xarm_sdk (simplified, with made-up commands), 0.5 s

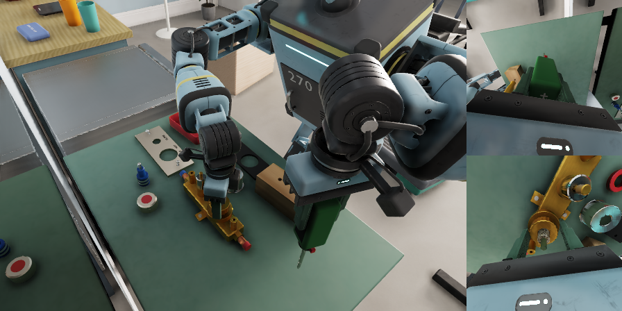R 500 78 908, 0 -1 -100, -74 -67 0, 60. L 499 327 1137, -1 0 -100, 93 -37 -1, 42. Base. Camera 767 456 1517, -45 -56 -69, -79 61 2
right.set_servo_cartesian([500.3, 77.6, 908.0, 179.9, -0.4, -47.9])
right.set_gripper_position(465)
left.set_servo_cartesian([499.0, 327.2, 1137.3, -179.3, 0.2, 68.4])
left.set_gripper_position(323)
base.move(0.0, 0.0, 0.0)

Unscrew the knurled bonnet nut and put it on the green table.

right.set_servo_cartesian([500.3, 77.6, 908.0, 179.9, -0.4, -65.4])
right.set_gripper_position(310)
left.set_servo_cartesian([499.0, 327.1, 1138.2, -179.3, 0.2, 68.4])
left.set_gripper_position(231)
